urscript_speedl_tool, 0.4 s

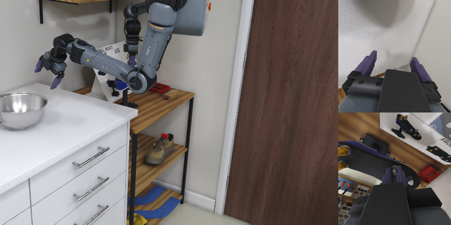R -162 580 2086, 0 100 0, -19 0 98, 16. L -499 544 1667, -48 83 30, -73 -56 39, 94. Base. Camera 787, 3 37 93, 100 -7 0

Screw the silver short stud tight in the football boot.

speedl(in_tool([0.000, 0.000, -0.005, 0.00, 0.00, 0.01]), a=5) # right
rq_move(183) # right
speedl(in_tool([0.000, 0.000, 0.000, 0.00, 0.00, 0.00]), a=5) # left
rq_move(0) # left
set_base([0.000, 0.000, 0.000])
